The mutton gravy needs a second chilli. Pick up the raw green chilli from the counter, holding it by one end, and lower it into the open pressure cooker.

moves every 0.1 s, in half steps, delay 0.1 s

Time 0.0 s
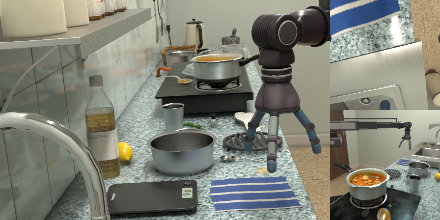C513 R549588507500600500564500423142t500418647i571541647m429541647e570527519

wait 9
R498500504499500502500
R498500521496506509500t500506500i495497500m505497500
R495498543490512518500t500512500i490494500m510494500
R490494574485518531500t500511500i490494500m510494500
R487488597479524539500t500509499i491495499m509495499
R483480617477530545500t500506500i491495500m509495500
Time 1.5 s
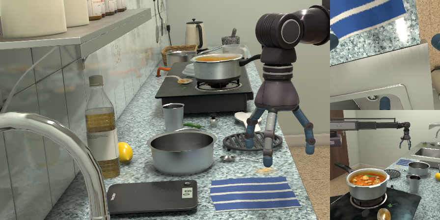C513 R548588512492600496560502420127t500429647i562536647m438536647e574527526

R481472629476534546500t500505500i490495500m510495500
R477466636477534545500t500506500i490494500m510494500
R478466640481534540500t500507500i490494500m510494500
R476470640483536530500t500508500i490494500m510494500
R475476641486536522500t500508500i490494500m510494500
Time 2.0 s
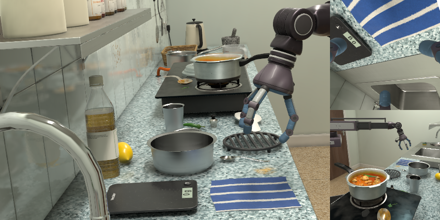C513 R543583537461591486539503408099t500438647i548528647m452528647e590527555

R473484641489536515500t500508500i490494496m510494496
R473488641492536510500t500508500i490494491m510494491
R473492641491536505500t500508500i490494488m510494488
R473494641492536503500t500510498i490494490m510494490
R473496643490536502500t500512493i492495494m508495494
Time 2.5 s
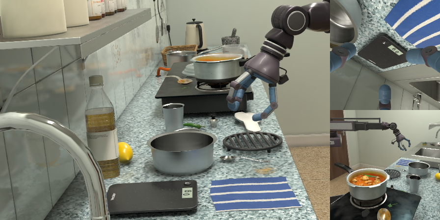C513 R536579569447585491512497401062t500452647i530517637m470517637e593527582

R473496643490534502500t500512489i497498497m503498497
R473494643490534504500t500512488i498499499m502499499
R471494640491534505500t500510492i498499499m502499499
R471494640491536505500t500508499i492496496m508496496
R471494642491536505500t500494505i499499500m501499500
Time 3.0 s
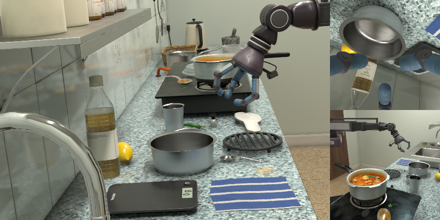C513 R531578598444583498488490401041t500471633i524514633m476514633e590527603

R473494643490536504500t500497501
R473494643490534504500t500500497
R473494641489534506500t500505496m499501501
R473494641489534506500
R473496643487534505500t500503499
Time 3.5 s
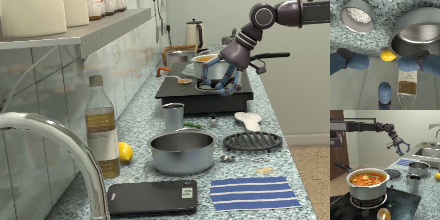C513 R525577625442581505467483407039t500470633i523513633m477513633e586527619

R473500643488534503500
R471508642486534496500
R470516639485532489500
R470526639483532480500
R470532637480532470500
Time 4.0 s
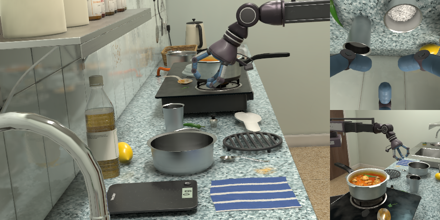C513 R520578654444582511446474420038t500473633i523513633m477513633e579527641

R471536631480532465500
R472536623480530461500
R474532608481528464500
R477524595482524464500
R482516575484518471500
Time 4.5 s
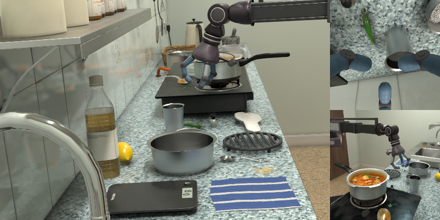C513 R514585682469595508424480439038t500473633i523513633m477513633e555527671

R487512557488514477500
R492506534493508486500
hold
R500500504
hold
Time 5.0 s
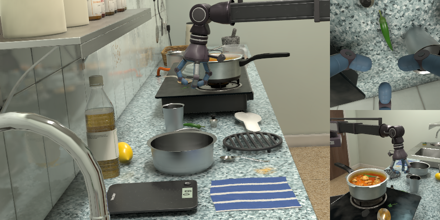C513 R512587691482598503417486446038t500473633i523513633m477513633e547527680

hold
hold
R500504500
R500514500e500514500
R500530500e500530500
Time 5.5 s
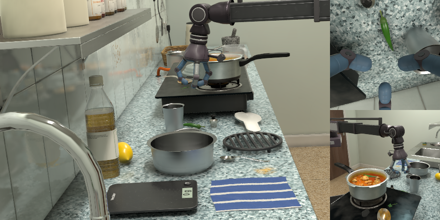C513 R512587691482598503417486446038t500473633i523513633m477513633e547527680

R500548500e498544499
R500564500e496554500
R500572500e494558500
R500574500e496560500
R500570500e497560501
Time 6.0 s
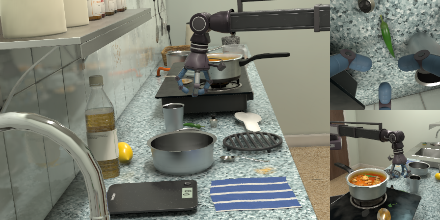C513 R513596691482598503417487446038t500473633i523513633m477513633e547535680

R500570500e498560499
R500572500e498560499
R500572500e498560499
R500570500e498560499
R500566500e500560500
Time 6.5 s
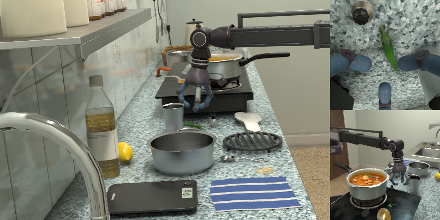C513 R512610691483598503417487446038t500473633i523513633m477513633e547550680

R500556500e503556499
R500538500e503540499
hold
hold
hold
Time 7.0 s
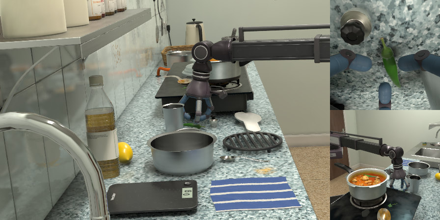C513 R512618691482598503417486446038t500473633i523513633m477513633e547558680

hold
hold
R500502500
hold
R500506500
